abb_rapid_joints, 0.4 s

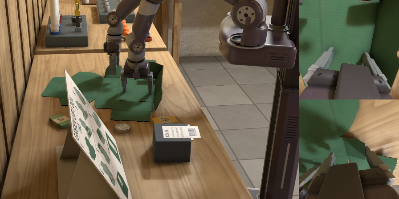R joints -6 79 0 56 7 46 -4, 591 -115 841, -1 8 -100, 9 -99 -8, 94. L joints -14 53 31 76 42 21 -115, 461 37 818, 0 -25 -97, -100 0 0, 94. Torso joints 777. Base. Camera 158 1745 1568, 13 -90 -42, -99 -16 2
T_ROB_R: MoveAbsJ [-5.9,78.8,-0.3,56.0,6.6,45.7,-4.2], vmax, fine, tool0;
T_ROB_R: g_MoveTo 93.8;
T_ROB_L: MoveAbsJ [-13.6,53.4,30.5,76.4,41.6,21.3,-115.5], vmax, fine, tool0;
T_ROB_L: g_MoveTo 94.0;
Set_torso [776.9];
Set_base [0.0,0.0,0.0];

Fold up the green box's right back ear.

T_ROB_R: MoveAbsJ [-5.5,75.3,-0.3,57.9,14.5,48.2,-9.7], vmax, fine, tool0;
T_ROB_R: g_MoveTo 72.4;
T_ROB_L: MoveAbsJ [-13.7,55.0,31.1,74.5,43.3,21.7,-117.2], vmax, fine, tool0;
Set_torso [775.8];
